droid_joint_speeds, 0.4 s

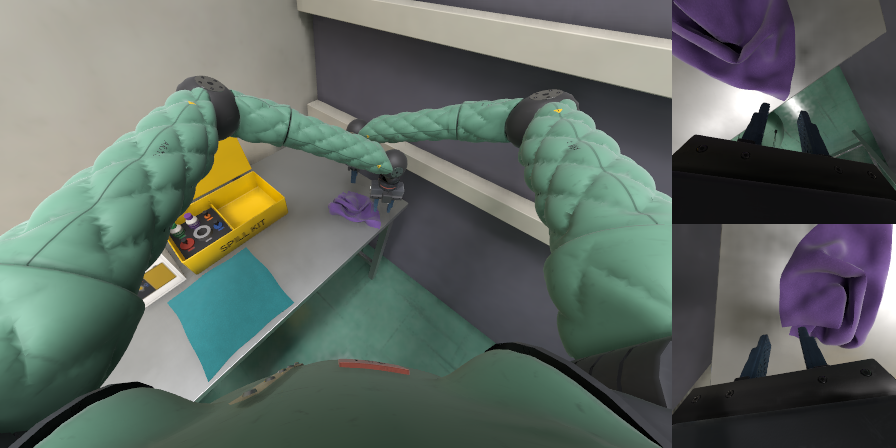R joints 87 30 -111 80 -89 67 -23, 893 -158 102, 0 0 -100, -96 29 0, 40. L joints 90 0 -116 86 -88 64 75, 698 -238 104, 0 0 -100, -18 -98 0, 40. Torso joints 802. Base. Head -5 52. Camera 144 -11 753, 61 -5 -79, -9 -100 0

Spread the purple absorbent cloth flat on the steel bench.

[-0.01, 0.00, 0.00, -0.01, 0.00, -0.01, 0.00, 0.64, -0.01, -0.01, 0.00, -0.02, 0.00, 0.00, -0.01, 0.64, -0.001, 0.000, 0.000, 0.000, 0.00, 0.00]
